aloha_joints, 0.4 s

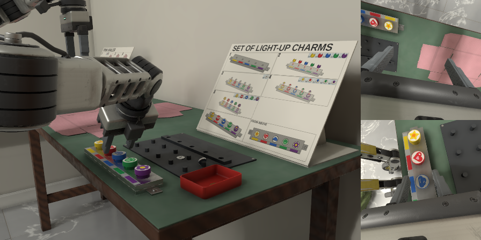R joints 72 70 -79 110 -64 63 -59, 399 -190 835, -1 65 -76, 100 0 -1, 47. L joints 119 24 -92 94 -63 97 -109, 403 61 1021, 0 0 -100, 0 100 0, 110. Torso joints 296. Base. Camera 123 -877 1051, 53 82 -22, 84 -55 -3
[2.072, 0.421, -1.609, 1.647, -1.100, 1.699, -1.894, 1.00, 1.262, 1.214, -1.386, 1.920, -1.113, 1.094, -1.038, 0.43, 0.296, 0.000, 0.000, 0.000]

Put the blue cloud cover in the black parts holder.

[2.072, 0.421, -1.609, 1.647, -1.100, 1.699, -1.894, 1.00, 1.236, 1.211, -1.398, 1.916, -1.135, 1.066, -1.056, 0.06, 0.296, 0.000, 0.000, 0.000]
